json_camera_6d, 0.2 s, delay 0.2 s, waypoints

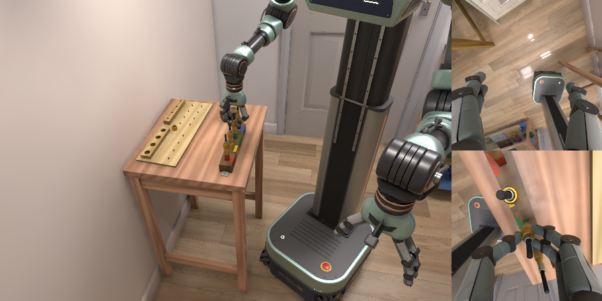R 35 -107 1270, 3 75 66, -85 -33 42, 10, tips 0 -14 144, 12 16 147, -12 10 145. L 292 200 661, 6 76 65, -72 -42 56, 126, tips 0 75 145, 12 -74 147, -12 -74 147. Base. Camera 850, -6 -76 -65
{"right": {"position": [0.035, -0.107, 1.270], "rotation": [-0.532, 0.571, -0.625, -0.846, -0.331, 0.418], "gripper": 0.010, "thumb": [0.000, -0.014, 0.144], "index": [0.012, 0.016, 0.147], "middle": [-0.012, 0.010, 0.145]}, "left": {"position": [0.292, 0.200, 0.661], "rotation": [-0.693, 0.499, -0.520, -0.719, -0.417, 0.557], "gripper": 0.126, "thumb": [0.000, 0.075, 0.145], "index": [0.012, -0.074, 0.147], "middle": [-0.012, -0.074, 0.147]}, "base": [0.000, 0.000, 0.000]}

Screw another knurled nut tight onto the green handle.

{"right": {"position": [0.034, -0.106, 1.268], "rotation": [-0.995, 0.098, -0.023, -0.083, -0.668, 0.740], "gripper": 0.000, "thumb": [0.000, 0.013, 0.129], "index": [0.012, -0.011, 0.134], "middle": [-0.012, -0.008, 0.136]}, "left": {"position": [0.292, 0.200, 0.662], "rotation": [-0.693, 0.499, -0.521, -0.719, -0.417, 0.557], "gripper": 0.126, "thumb": [0.000, 0.075, 0.145], "index": [0.012, -0.074, 0.147], "middle": [-0.012, -0.074, 0.147]}, "base": [0.000, 0.000, -0.001]}
